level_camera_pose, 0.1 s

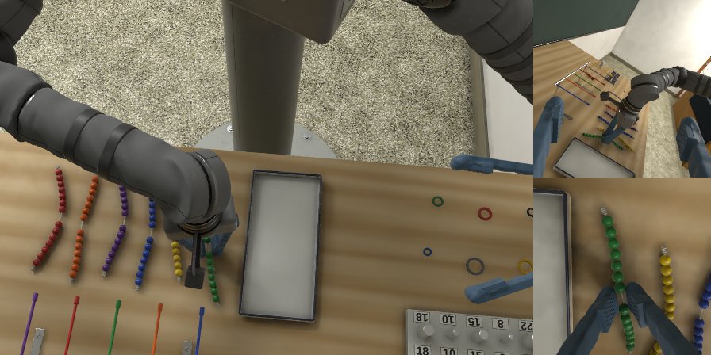R -81 928 278, 0 100 0, -99 0 -16, 10. L 224 598 200, -98 21 -3, -10 -35 93, 124. Camera 957, 1 92 39, 100 -1 0
R480732320500600500401500484010 L556650300402521497490465593124

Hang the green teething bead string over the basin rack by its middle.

R479719319505600496403504476000 L556649300
